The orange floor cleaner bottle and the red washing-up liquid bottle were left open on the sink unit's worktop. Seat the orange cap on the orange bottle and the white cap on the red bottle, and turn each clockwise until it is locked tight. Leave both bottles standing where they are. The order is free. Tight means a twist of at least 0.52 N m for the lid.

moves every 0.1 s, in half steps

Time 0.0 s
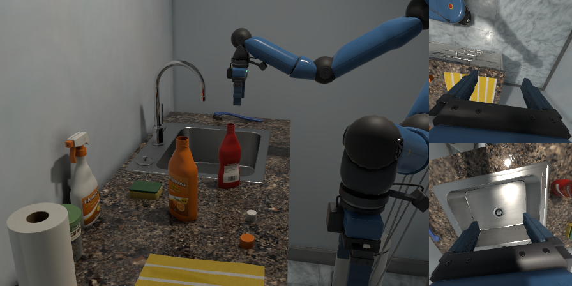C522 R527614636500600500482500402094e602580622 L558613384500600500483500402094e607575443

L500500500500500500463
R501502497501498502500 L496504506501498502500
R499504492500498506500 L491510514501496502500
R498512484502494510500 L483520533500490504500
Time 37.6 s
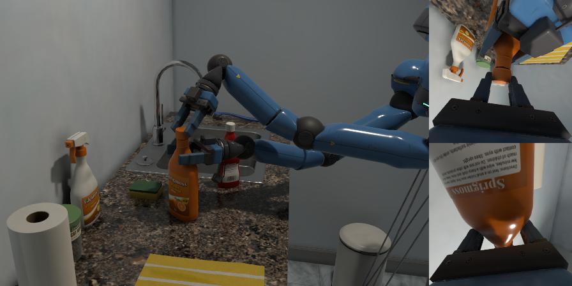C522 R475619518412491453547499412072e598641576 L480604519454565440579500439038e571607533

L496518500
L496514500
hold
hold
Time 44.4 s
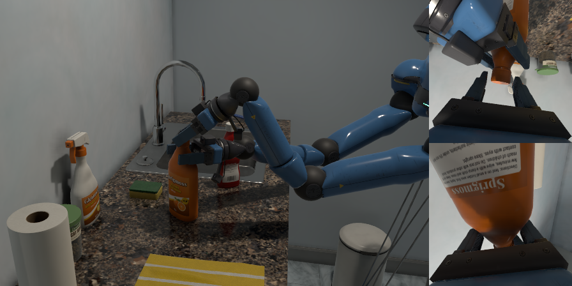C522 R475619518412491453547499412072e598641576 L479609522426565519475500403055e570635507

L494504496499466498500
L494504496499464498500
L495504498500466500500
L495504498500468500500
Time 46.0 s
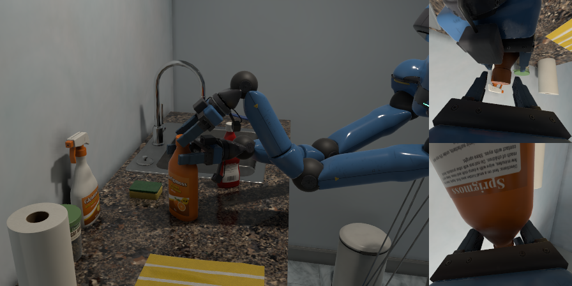C522 R475619518412491453547499412072e598641576 L479609521425565490513500401055e571634519

hold
L496504500500500500460
L496504500500500500461
hold
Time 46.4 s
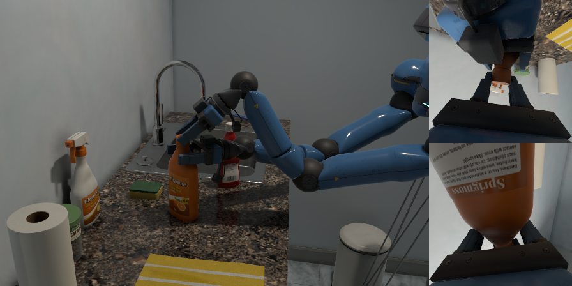C522 R475619518412491453547499412072e598641576 L479609521425565490513500401038e571634519

hold
L496504500500504500500
L496504500500508500500
L496504500500514500500
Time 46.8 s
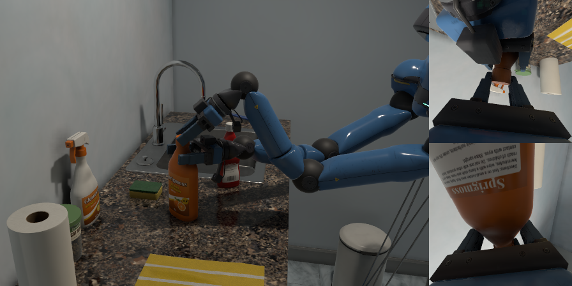C522 R475619518412491453547499412072e598641576 L479609521424565493509500400038e571634518

L496504501500522500500
L494504502500528500500
L494504502500532500500
L496504501500536500500
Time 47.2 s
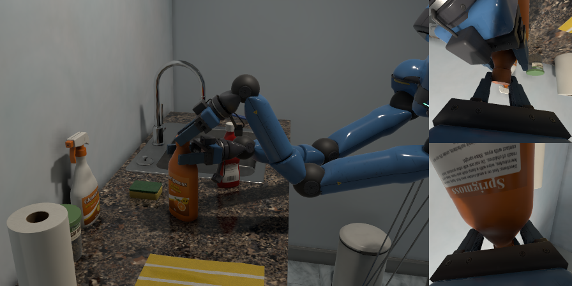C522 R475619518412491453547499412072e598641576 L479609522425565507490500400038e571635512

L496504501500536500500
L496504501500536500500
L496504501500536500500
L496504501500534500500
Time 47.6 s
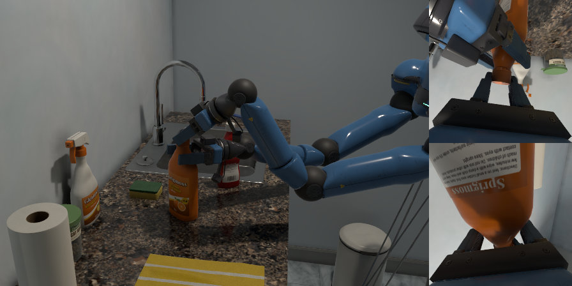C522 R475619518412491453547499412072e598641576 L479609523430565528463500407038e570634505

L496504501500534500500
L496504501500536500500
L496504501500536500500
L496504501500534500500
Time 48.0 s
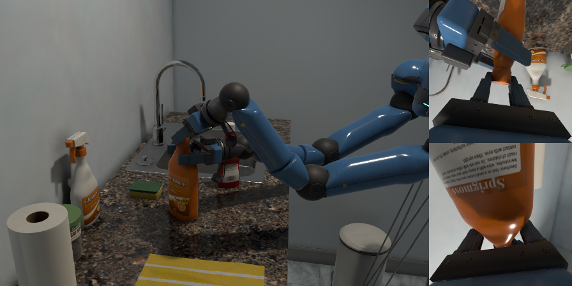C522 R475619518412491453547499412072e598641576 L479609523441565548437500423038e569630499

L496504501500534500500
L498504501500536500500
L498504501500536500500
L496504501499534498500
